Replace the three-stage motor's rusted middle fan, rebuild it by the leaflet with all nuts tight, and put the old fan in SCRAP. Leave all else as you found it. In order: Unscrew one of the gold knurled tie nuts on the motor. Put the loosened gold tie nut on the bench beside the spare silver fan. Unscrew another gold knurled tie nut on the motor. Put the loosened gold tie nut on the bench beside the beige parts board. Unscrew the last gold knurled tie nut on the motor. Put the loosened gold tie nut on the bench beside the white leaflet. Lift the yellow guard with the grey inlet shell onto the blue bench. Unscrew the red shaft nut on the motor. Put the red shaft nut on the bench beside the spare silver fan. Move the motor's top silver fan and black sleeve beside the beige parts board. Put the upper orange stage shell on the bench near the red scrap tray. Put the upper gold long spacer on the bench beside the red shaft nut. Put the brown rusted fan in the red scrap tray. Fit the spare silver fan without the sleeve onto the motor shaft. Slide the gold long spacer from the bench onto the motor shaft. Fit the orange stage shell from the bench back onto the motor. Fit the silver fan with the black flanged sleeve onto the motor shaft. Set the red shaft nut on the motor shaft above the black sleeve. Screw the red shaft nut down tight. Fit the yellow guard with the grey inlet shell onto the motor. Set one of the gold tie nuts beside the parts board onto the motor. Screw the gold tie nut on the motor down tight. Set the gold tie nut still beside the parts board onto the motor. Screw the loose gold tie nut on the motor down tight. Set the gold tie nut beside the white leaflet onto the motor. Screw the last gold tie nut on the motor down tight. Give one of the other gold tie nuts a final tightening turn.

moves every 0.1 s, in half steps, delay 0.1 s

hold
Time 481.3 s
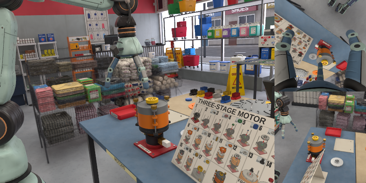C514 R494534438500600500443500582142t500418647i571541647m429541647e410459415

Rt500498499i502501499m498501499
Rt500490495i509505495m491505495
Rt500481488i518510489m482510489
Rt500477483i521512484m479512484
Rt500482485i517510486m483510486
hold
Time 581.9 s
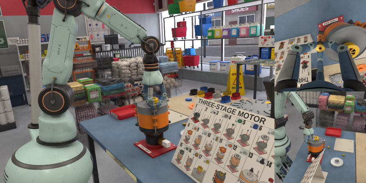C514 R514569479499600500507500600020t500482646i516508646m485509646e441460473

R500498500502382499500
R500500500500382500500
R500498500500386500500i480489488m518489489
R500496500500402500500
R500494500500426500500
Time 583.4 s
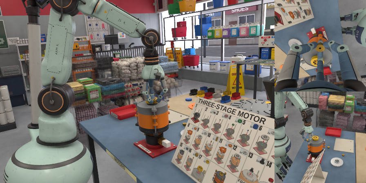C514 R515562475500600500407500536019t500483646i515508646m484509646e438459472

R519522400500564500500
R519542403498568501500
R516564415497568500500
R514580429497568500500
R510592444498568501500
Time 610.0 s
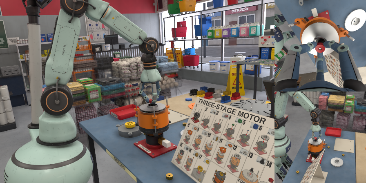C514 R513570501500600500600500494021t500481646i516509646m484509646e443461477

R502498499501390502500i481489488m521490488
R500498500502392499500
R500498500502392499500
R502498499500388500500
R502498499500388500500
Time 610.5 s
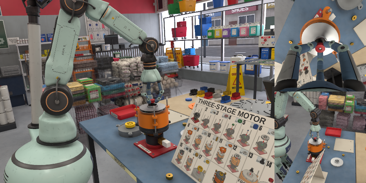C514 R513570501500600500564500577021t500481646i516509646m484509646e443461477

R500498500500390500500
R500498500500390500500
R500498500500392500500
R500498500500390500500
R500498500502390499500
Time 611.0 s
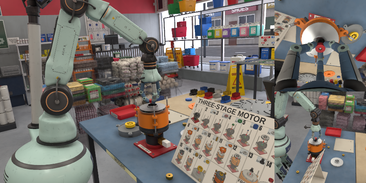C514 R513570501500600500456500590021t500482646i516509646m484510646e443461477

R500498500502390499500
R500498500500390500500t500511495i484492492m515491492
R500498500500404500500t500504499i495497498m505497498
R500498500500430500500t500499500i501500500m499501500
R500498500500488500500t500497500i503501500m498502500
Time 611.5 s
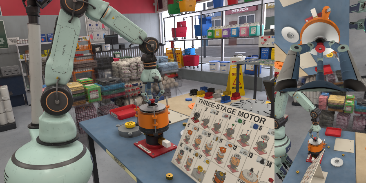C514 R513570501500600500403500523022t500481646i516510646m483509647e443461477

R500500500500546500500t500495500i504502500m497503500
R500500500500586500500
R500500500500608500500t500498500
R500500500500618500500t500499500i502501500m498501500
R500500500498618501500t500499500
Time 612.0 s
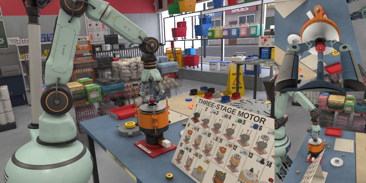C514 R513570501500600500422500562032t500476647i521512647m480513647e443461477

R500500500498620501500
R500500500500620500500
R500498500500620500500
R500498500500620500500
R500500500500620500500
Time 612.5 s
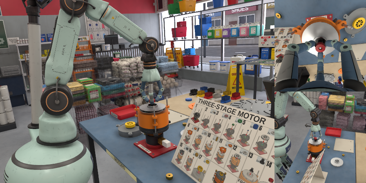C514 R513570501500600500532500595034t500475647i522512647m479513647e443461477

R500500500500618500500
R500500500500616500500
R500500500500618500500
R500500500500620500500
R500498500500618500500
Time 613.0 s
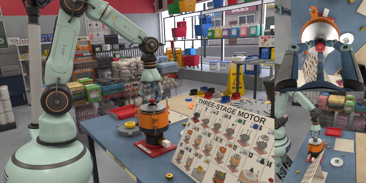C514 R513570501500600500597500523034t500475647i522512647m479513647e443461477

R500498500500618500500
R500500500500618500500
R500500500500618500500
R500500500500618500500
R500500500500618500500
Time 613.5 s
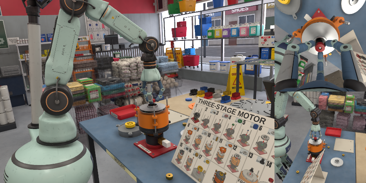C514 R513570501500600500564500423034t500475647i522512647m479513647e443461477

R500500500500616500500
R500498500500620500500
R500498500500614500500t500505500i495498500m505497500
R500500500500596500500
R500500500500570500500t500505500i495498500m505497500
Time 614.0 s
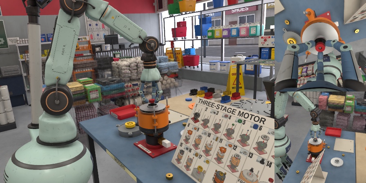C514 R513569501500600500459500409033t500476647i521512647m479513647e443461477

R500500500500514500500t500505500i495497500m505496500
R500500500500456500500t500501500i495497500m501499499
R500500500500414500500t500504498i495497497m506496497
R500500500500392500500t500510495i488492493m514493492
R500500500500382500500t500515492i483488488m521490488
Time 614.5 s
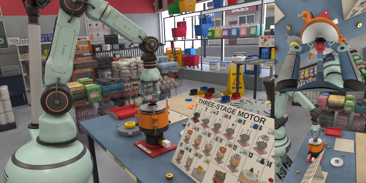C514 R513569501500600500474500403024t500480647i516510647m482510647e443461477

R500500500500380500500t500516492i481487488m522489487
R500498500500382500500
R500498500502380499500
R500498500502382499500m521490489
R500498500500382500500
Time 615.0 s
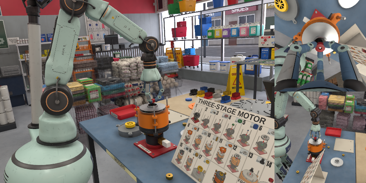C514 R513570501500600500568500427021t500481646i516509646m484509646e443461477

R500498500500382500500
R500498500500380500500
R500498500500384500500
R500498500500382500500
R502498499500382500500
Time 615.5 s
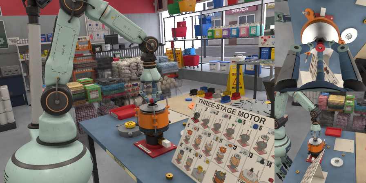C514 R513569501500600500596500529021t500481646i516509646m484510646e443461477

R500498500500382500500
R500498500500380500500
R500498500500382500500
R500498500500382500500
R500498500500380500500
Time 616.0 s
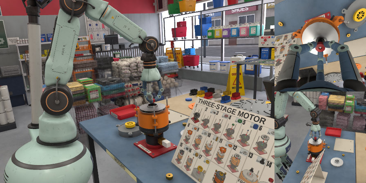C514 R513569501500600500506500600021t500481646i516509646m484510646e443461477

R502498499500380500500
R502498499500382500500
R500498500500382500500
R500498500500384500500t500512495i485491492m515492492
R500498500500402500500t500504499i495497498m505497498
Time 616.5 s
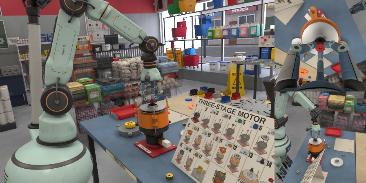C514 R513569501500600500413500549021t500481646i516509646m484510646e443461477

R500500500500422500500t500499500i501500500m499500500
R502500499500456500500t500497500i503501500m498502500
R502500499500486500500t500495500i504502500m496503500
R500500500
Rt500498500
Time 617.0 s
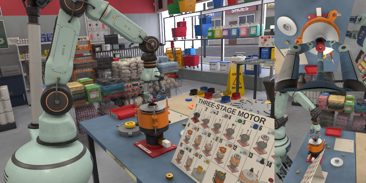C514 R513569501500600500400500504028t500478646i519511647m481512647e443461477

R500500500500506500500t500499500i502501500m498501500
R500500500500530500500
R500500500500560500500t500499500m499500500
R500500500500588500500
R500500500500608500500t500499500
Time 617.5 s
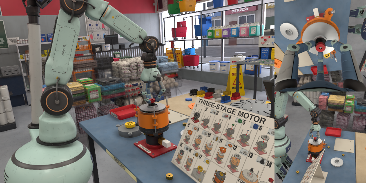C514 R513569501500600500404500526034t500475647i522513647m479513647e443461477

R500500500500616500500
R500500500500618500500
R500500500500620500500
R500500500500620500500
R500500500498620501500
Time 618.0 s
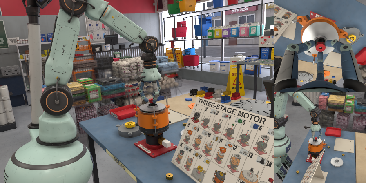C514 R513569501500600500488500599035t500475647i522513647m478513647e443461477

R500500500498620501500
R500500500500618500500
R500500500500618500500
R500500500500620500500
R500500500500618500500
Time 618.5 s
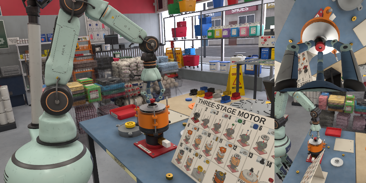C514 R513569501500600500578500563035t500475647i522513647m478513647e443461477

R500500500500618500500
R500500500500618500500
R500500500500618500500
R500500500500618500500
R500500500500620500500
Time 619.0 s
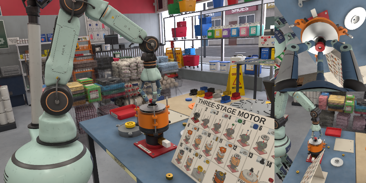C514 R513569501500600500591500458035t500475647i522513647m478513647e443461477

R500500500500618500500
R500500500500616500500
R500500500500620500500
R500500500498620501500
R500500500498616501500t500505500i495497500m505497500
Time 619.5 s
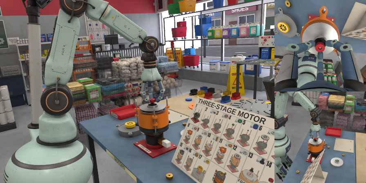C514 R513569501500600500502500400035t500475647i522513647m478513647e443461477

R500500500500598500500
R500500500500572500500t500505500i495497500m505497500
R500500500500514500500t500505500i495497499m505496499
R500500500500454500500t500505500i495497499m501499499
R500500500500412500500t500503498i495497497m506496497
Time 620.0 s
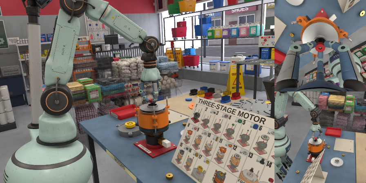C514 R513569501500600500437500423025t500480647i517510647m482511647e443461477

R500500500500390500500t500509495i488492493m514493493
R500500500500382500500t500514493i482488489m521489489
R500500500502380499500t500516492i481488488m523489487
R500498500502380499500
R500498500500380500500
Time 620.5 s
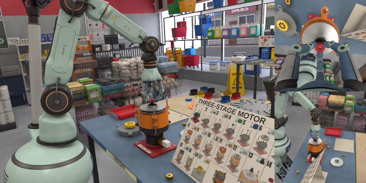C514 R513569501500600500539500408021t500481646i516509646m483509647e443461477

R500498500500380500500m521490488
R500498500500382500500
R500498500500382500500
R500498500500380500500
R502498499501382502500
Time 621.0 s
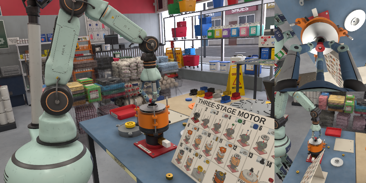C514 R513569501500600500600500496021t500481646i516509646m484509646e443461477

R502498499501382502500
R502498499502380499500
R500498500502382499500
R500498500500384500500
R502498499500382500500
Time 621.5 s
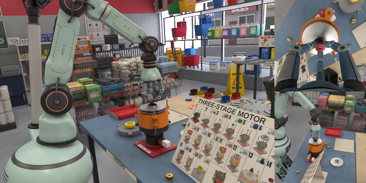C514 R513569501500600500557500582021t500481646i516509646m484509646e443461477

R502498499500380500500
R500498500500382500500
R500498500500382500500
R500498500502382499500
R500498500502382499500
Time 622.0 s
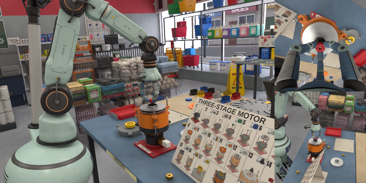C514 R513569501500600500442500581021t500481646i516509646m484510646e443461477

R502498499500384500500t500511495i485491492m516492492
R500498500500400500500t500504499i495497498m506497498
R500498500500428500500t500499500i501500500m499500500
R500500500500486500500t500497500i503501500m497501500
R500500500500544500500t500495499i504502499m496502499
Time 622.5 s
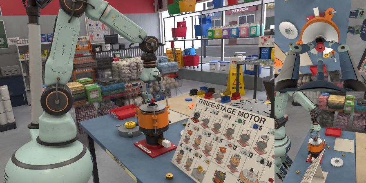C514 R513569501500600500401500512023t500480646i517510647m483510647e443461477

R500500500500586500500
R500500500500610500500t500498500i502502500m497502500
R500500500500616500500
R500500500498618501500t500499501i501501501
R500500500498616501500
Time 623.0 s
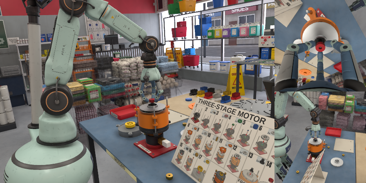C514 R513569501500600500438500578032t500476646i521512646m479512646e443461477

R500500500500620500500
R500500500500618500500
R500500500500620500500
R500500500500620500500
R500500500498618501500
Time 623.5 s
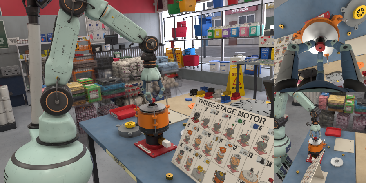C514 R513569501500600500543500590034t500475647i522512647m478513647e443461477

R500500500498618501500
R500500500500618500500
R500500500500620500500
R500500500500620500500
R500500500500618500500
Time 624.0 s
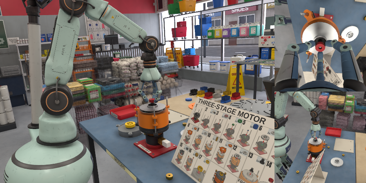C514 R513569501500600500600500490034t500475647i522512647m478513647e443461477

R500500500500620500500
R500500500500620500500
R500500500500620500500
R500500500500620500500
R500500500500618500500
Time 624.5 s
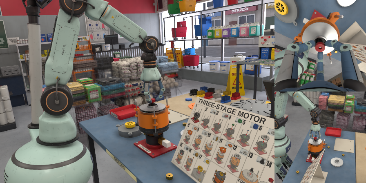C514 R513569501500600500544500410034t500475647i522512647m478513647e443461477

R500500500498618501500
R500500500498616501500t500505500i495497500m504497500
R500500500500600500500
R500500500499576498500t500505500i495497500m504497500
R500500500500542500500t500505500i495497500m505497500
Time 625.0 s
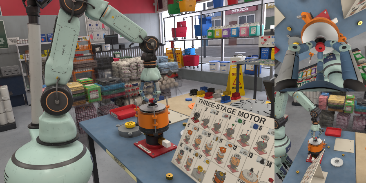C514 R513569501500600500444500417028t500479647i519511647m481511647e443461477

R500500500500514500500t500501500i499499500m501500500
Rt500506497i491495495m508495496
Rt500512494i483491490m516490491
R500500500500494500500t500516492i478489487m521487487
R500500500500470500500i479490488m520488488
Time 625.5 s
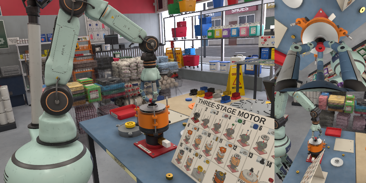C514 R513569501500600500429500429022t500481646i516509646m483510646e443461477

R500500500500440500500
R500498500500410500500i481489488
R500498500500392500500
R500498500500386500500
R500498500500380500500
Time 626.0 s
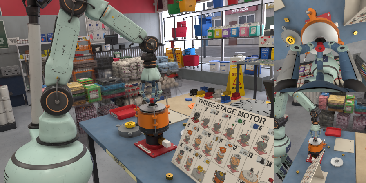C514 R513569501500600500484500401021t500481646i515509646m482508646e443461477

R500498500500380500500
R500498500500380500500
R499498498501380502500i482488489m521491488
R499498498501382502500
R499498498502380499500
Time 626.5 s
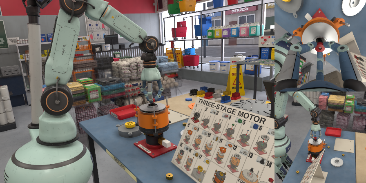C514 R513569501500600500588500453021t500481646i515509646m483509646e443461477

R500498500502382499500
R502498499500380500500
R502498499500380500500
R502498499500380500500
R502498499500382500500
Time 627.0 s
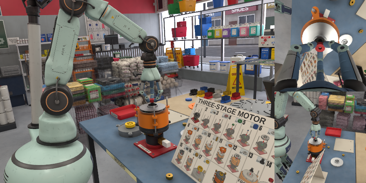C514 R513569501500600500587500549021t500481646i516508646m483509646e443461477

R502498499500382500500
R502498499502382499500
R502498499502380499500
R502498499500380500500
R503498500500382500500
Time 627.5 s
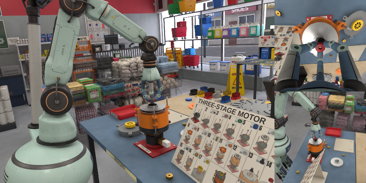C514 R513569501500600500483500598021t500481646i516509646m484509646e443461477

R503498500500382500500
R500498500502382499500
R501498502502386499500t500511495i485491492m515492493
R501498502502400499500t500504499i495497498m505497498
R500500500500426500500t500499500i501500500m499501500
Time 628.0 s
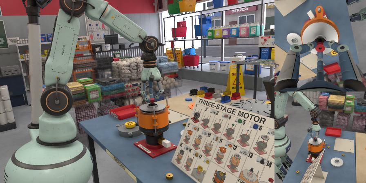C514 R513569501500600500408499540021t500481646i516509646m484510646e443461477

R500500500500488500500t500497500i503501500m498502500
R501500502500546500500t500495500i504502500m496502500
R500500500500586500500
R500500500500608500500t500498500m498501500
R500500500500618500500t500499500i502501500
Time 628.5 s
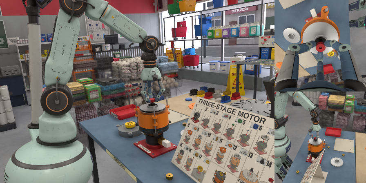C514 R513569501500600500410500544031t500477646i520511647m480512647e443461477

R500500500498620501500t500499500i501501500
R500500500498618501500m499500500
R500500500500618500500
R500500500500620500500
R500500500500618500500
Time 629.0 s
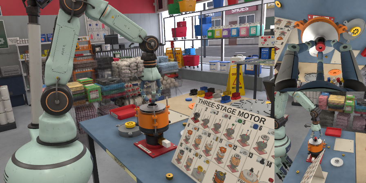C514 R513569501500600500511500599034t500475647i522512647m478512647e442461477

R500500500498616501500
R500500500498620501500
R500500500500618500500m500501500
R500500500500620500500
R500500500500618500500
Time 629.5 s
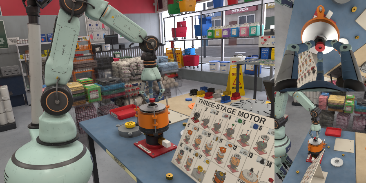C514 R513569501500600500590500544034t500475647i522512647m478512647e443461477

R500500500500618500500
R500500500500620500500
R500500500500618500500
R500500500500618500500
R500500500500616500500
